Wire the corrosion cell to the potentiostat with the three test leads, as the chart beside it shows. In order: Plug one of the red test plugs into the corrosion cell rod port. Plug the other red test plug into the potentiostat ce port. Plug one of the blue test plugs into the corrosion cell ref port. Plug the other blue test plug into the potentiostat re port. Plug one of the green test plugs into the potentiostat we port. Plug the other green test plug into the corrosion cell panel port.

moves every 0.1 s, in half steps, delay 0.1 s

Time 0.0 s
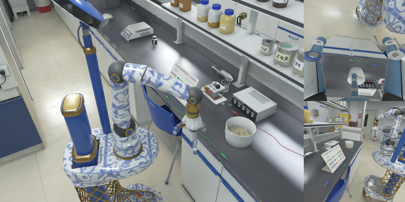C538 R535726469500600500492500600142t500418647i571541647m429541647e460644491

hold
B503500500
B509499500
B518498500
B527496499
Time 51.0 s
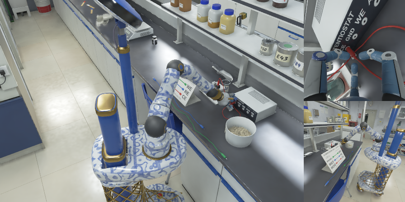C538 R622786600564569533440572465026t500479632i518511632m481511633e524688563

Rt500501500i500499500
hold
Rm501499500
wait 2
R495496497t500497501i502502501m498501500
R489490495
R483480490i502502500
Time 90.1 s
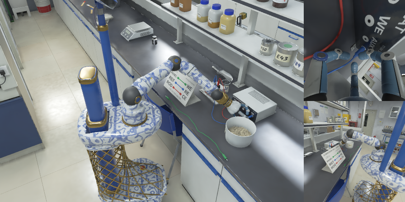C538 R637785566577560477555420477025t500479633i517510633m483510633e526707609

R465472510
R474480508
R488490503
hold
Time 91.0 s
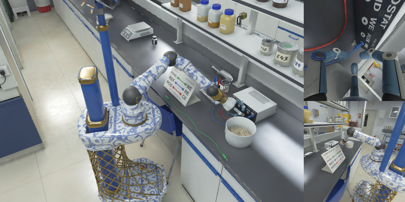C538 R630779567577560477555420477029t500477633i519511633m480511633e519701614

R455432477e463434494
R446414464499500502500e454418485
R438404454
R435402446
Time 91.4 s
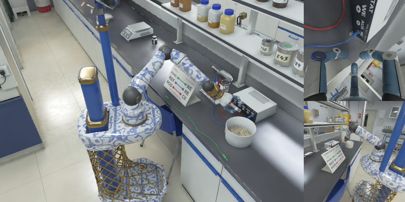C538 R621765563577560477556420477029t500477633i519511633m480511633e511688613

R434408438497500501500
R435422435483492508500e444418450
R441438437468480516500e451432449
R447452438457474522500
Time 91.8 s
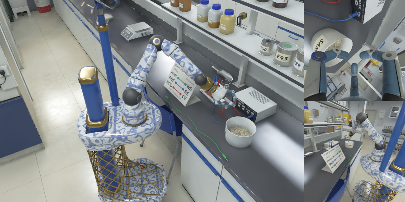C538 R606747551576561477558420482029t500477633i519511633m480511633e499668604

R451464440454470523500
R455476444453468525500
R460484444452466527500e482480476
R462490445452466528500
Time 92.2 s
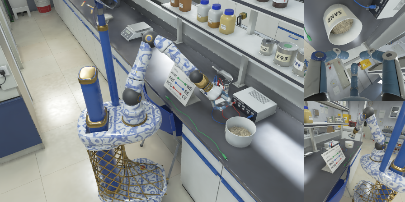C538 R595739539571565473570431520029t500477633i519511633m480511633e491658594

R463494447452466528500
R464498448454464527500
R466504449456464528500
R468510450457462531500
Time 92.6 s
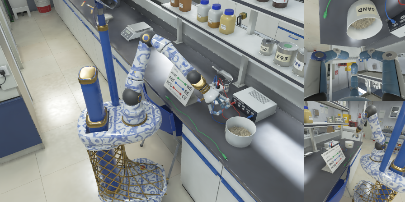C538 R587738528565569469571460558029t500477633i519511633m480511633e489656591

R471514453457462531500
R473520454459462532500
R474528455461462533500
R481538460463460533500
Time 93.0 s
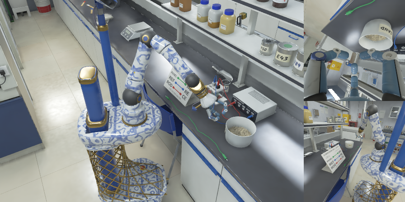C538 R580741518558573465555497584029t500477633i519511633m480511633e490654586

R487546465463458533500
R493550472464458534500
R498556479464458534500
R504562486467458533500
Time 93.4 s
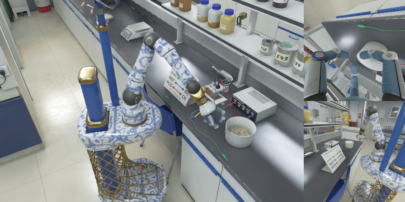C538 R577750511551577461523531592029t500477633i519511633m480511633e495654579

R508564488469458534500
R509568491471458535500
R512570492471458533500
R513568491475462530500
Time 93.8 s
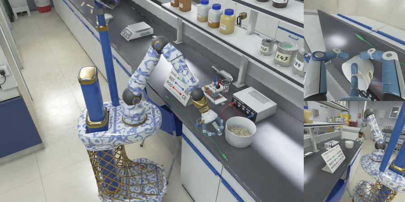C538 R578764508544580458484553583029t500477633i519511633m480511633e506659575

R511564490479468526500
R510556492486476520500
R510546492491482514500
R510536492494490508500
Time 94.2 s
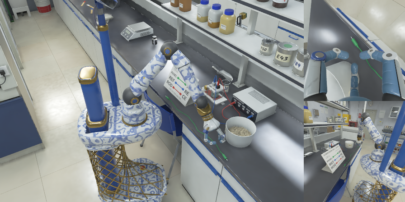C538 R580777506538581456454558567029t500477633i519511633m480511633e517666571

R508524493497496503500
R504512495
hold
hold
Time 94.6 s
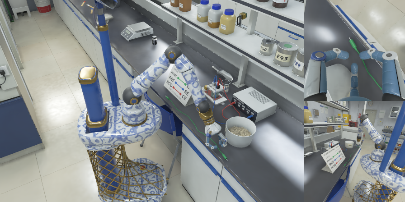C538 R582783504537581455449558563029t500477633i519511633m480511633e521670568

hold
R505510494
R510522487
R517534482
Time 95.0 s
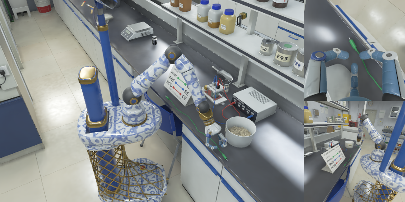C538 R582784504537581455449558563029t500477633i519511633m480511633e522670567

R518538480
R517536482
R513526486
R509516491
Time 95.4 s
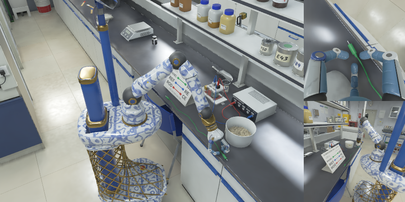C538 R586792500537581455449558563029t500477633i519511633m480511633e527675561

R505512494t500504500i497498500m503498500
R503510497t500506500i496498500m504498500
R502510496
R501508498t500504500i496499501m504499501
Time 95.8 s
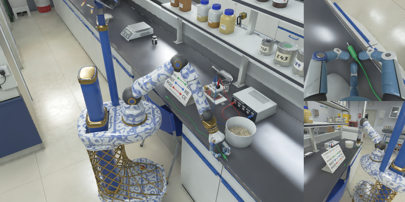C538 R587794498537581455449558563023t500480633i517508632m482508632e528677558

Rt500504500i496499501m504500501
Rm505500501
Rt500501500i496499501m505500500
Rt500499500i500501500m505500500
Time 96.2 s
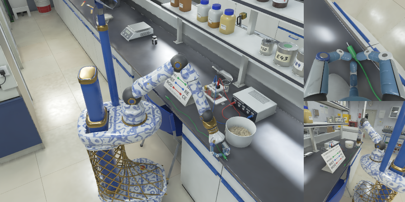C538 R587794498537581456449558563015t500484633i513506632m485506632e528677557

Ri500501500m505499500
Rm505499500
Rm505499501
Rm501502500
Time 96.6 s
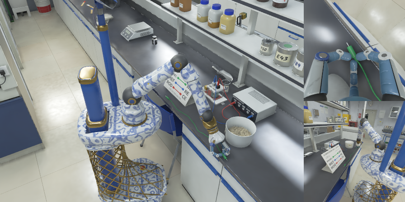C538 R587794498537581455449558563011t500483632i513506632m490504632e529677558

Rt500504498i496499498m504500497
R501500498
R501494498i495499498
R502482501500498500500i495498498m504499498
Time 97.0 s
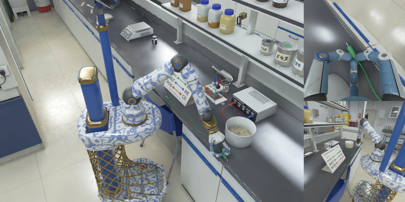C538 R587794498537582455449558563009t500485632i513506631m492504632e529677558

R500468500t500502499i495498497m504498497
R500458500t500502500m505498497
R500458500t500503499i494498497m506498496
R500472500t500503499i493497497m507497496
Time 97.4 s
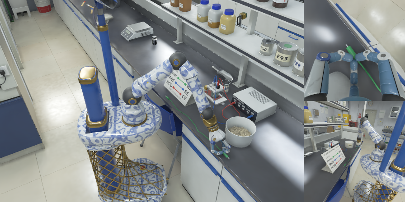C538 R587789498537582456448558563006t500487630i511505631m492503631e526675561

R500490500t500503499i492497496m508497495
Rt500503499i492497495m509497494
R500500500t500504498i491497494m510497493
R500496500i490496494m511496493
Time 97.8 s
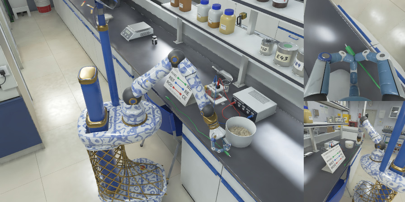C538 R587785498537582456448558563003t500490630i510504631m493502632e525673564

R497482503t500504498i489496493m512495492
R493464506501498503500t500505497i488495492
R486442507501492503500t500506497i487495491m513495490e463464514
R478424510503488503500m514494489e446448506
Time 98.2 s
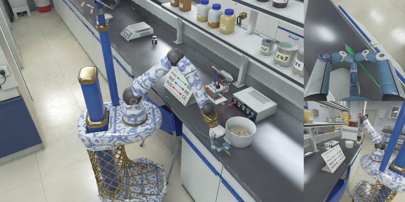C538 R587781499537582456447557563002t500491630i510503632m493502632e523672567

R470406513504482506500t500507496i486494489m515494488e429438507
R467392520503476508500i485494489m516493488e416438510
R466388522504470506500t500508495i484493488m517493487e412444510
R469390525506468507500i484493487m517492486e415454513
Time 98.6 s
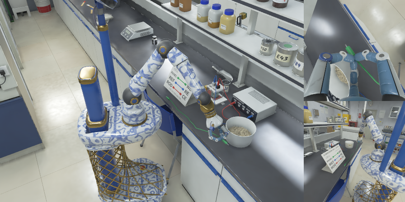C538 R581762502540584463438554556002t500491630i510503632m493502632e509659568

R480396539506466507500t500509494e425466518
R493404554503464508500i483493486m518492485e439476522
R509416570504462506500e458486525
R525434580506460505500e475494517
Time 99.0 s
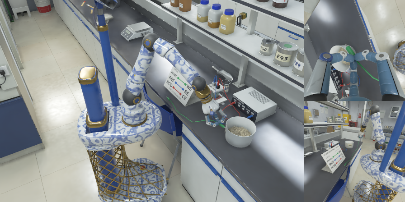C538 R577741511544587476423550541001t500491630i510503632m493502633e492651571

R540450589506460505500e490498507
R549466593505460504500
R557482597505460503500
R559492596508460502500
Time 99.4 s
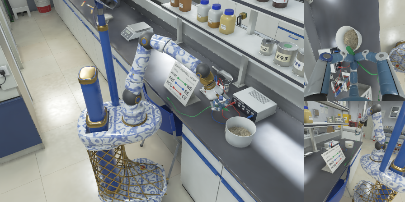C538 R584730529545589492413546519001t500492630i510503632m493502633e489650574

R561504597508460502500
R561516597507462499500
R560532594507464499500
R556546588508464497500
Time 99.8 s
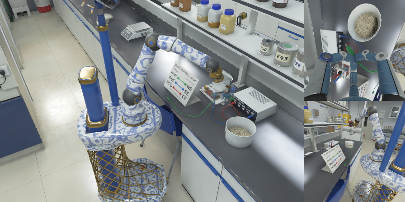C538 R597730549544589509410544496001t500492630i510503633m493502633e497654576

R553566580508466497500
R547582570509468495500
R541596559509470495500
R539604549510472493500
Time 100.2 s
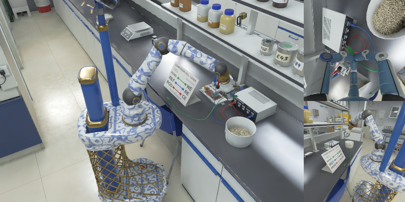C538 R608743566541588523414546477001t500492630i510503633m493502633e510662578

R538610542508476493500
R538610537508478493500
R535602529507482494500
R530590521505486494500
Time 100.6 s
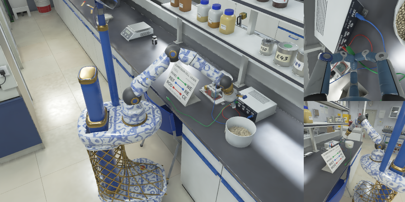C538 R616765576538586535421550464001t500492630i510503633m493502633e523674576

R525574514504492495500
R520560509502496496500
R515544505
R508528502501500498500
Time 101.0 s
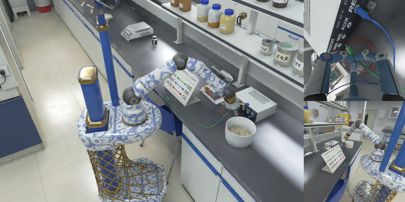C538 R622781579537584540425553459001t500492630i510503633m493502633e532685574

R504514502
hold
hold
hold
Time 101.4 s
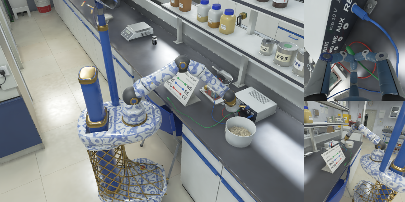C538 R623785579538584540426553459001t500492630i510503633m493502633e534688573

R502502501503500493500
R504506502507502485500
R504508500510504483500
R504508502510506483500e501496483
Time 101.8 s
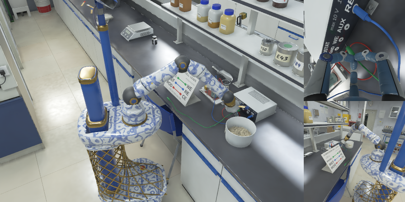C538 R623785580542581541428558461001t500492630i510503633m493502633e534687572

R506506501511506481500
R507506503509504480500t500509494
R504504500507504485500
R502502501503502493500
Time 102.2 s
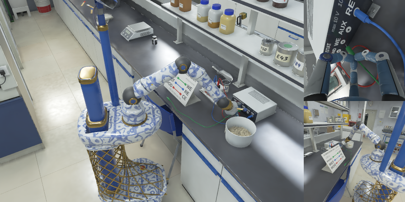C538 R625787580554571545436570468001t500492630i510503633m493502633e534687568

R502498501502500496500
hold
hold
hold
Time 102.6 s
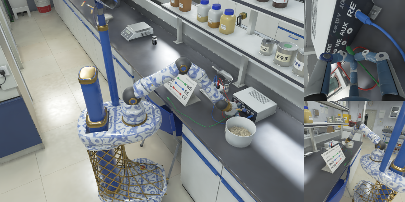C538 R626787581557568546438572470001t500492631i510503633m493502633e534687567

R501500503
R505498504503502499500
R506498505
R506498505501500498500
R508498506
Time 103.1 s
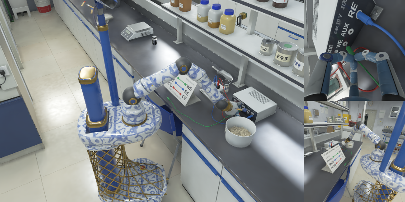C538 R627787581558567546438573471001t500492631i510503633m493502633e535687567

R509500504
R507500503
R509500504
R510500507i483492486
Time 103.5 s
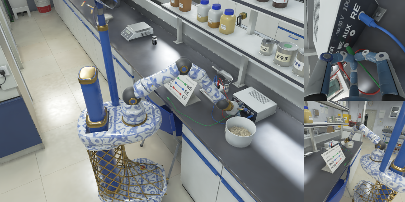C538 R628787582558567546439573471001t500492631i510503633m493503633e535688567

R510500507
R510500507
R512500508
R514500509
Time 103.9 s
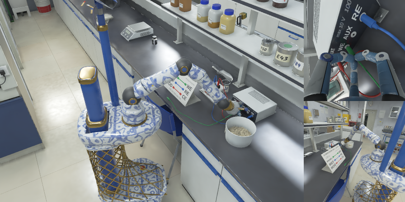C538 R629787583558567546438573471001t500492630i510504633m493503633e536689567

R516500509
R516500512
R516502512i483491486
R513500510
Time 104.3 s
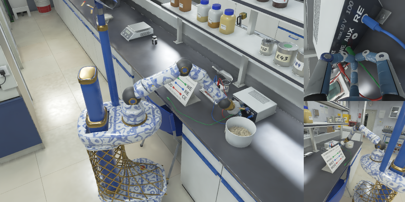C538 R631787583558567546438573471001t500493630i509505633m493504633e536690568

hold
hold
R506500505
R499500502
R496500500
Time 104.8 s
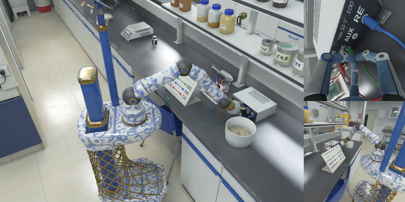C538 R631787583558567546438573471001t500493630i509505633m493504633e536690568

R494500499
Rt500508494
hold
R498500499
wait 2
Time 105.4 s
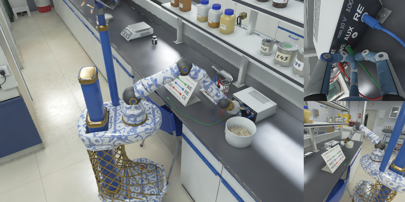C538 R630787583558567546439573471001t500492631i509503633m493503633e536689568

Rt500504496i488495489m512494489
Rt500496500i498501496m501501496
Rt500490502i506506499m492506499
Rt500490503i507507500m491507500
Rt500493502i508507501m490507501
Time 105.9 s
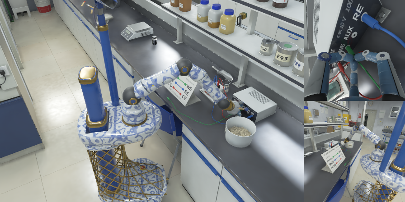C538 R630787583558567546439573471008t500486631i511505631m490505631e536689568

Ri504503501m495503501
Rm499501500
Ri499500500
R497494497
R493490492t500497500i502501500m498501500
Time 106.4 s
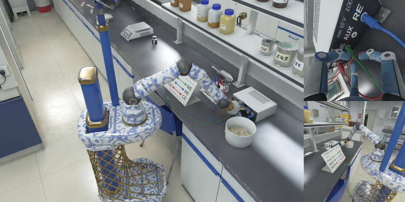C538 R630787583558567546439573471021t500482633i517510633m484509632e536689568

R484482486t500495500i504502500m496502500
R477474483t500496500
R474470479
R474470479
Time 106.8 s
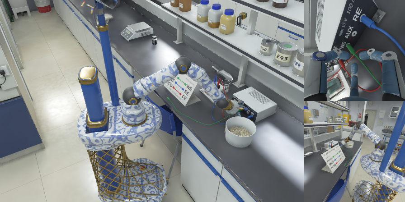C538 R627783581558567546439574471028t500478633i519511632m481511632e534685567

R484482486
hold
R500500500
hold
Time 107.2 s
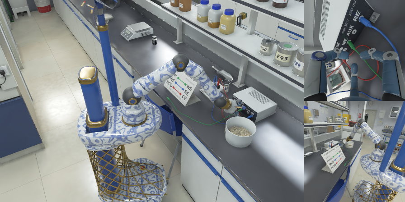C538 R623779578558567546439574471030t500477633i520512633m480511632e531681565

R498496499
R491484496500502500500
R481468493502504501500
R460452495499508502500
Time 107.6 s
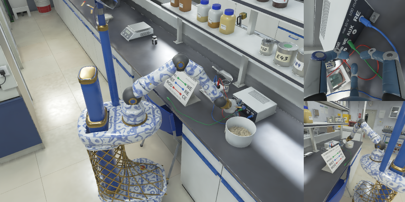C538 R623778578558567546439573471030t500477633i520512633m480511632e530680565

R439444498496512505500
R413442506490516507500
R396446511485520509500
R391458516485528513500
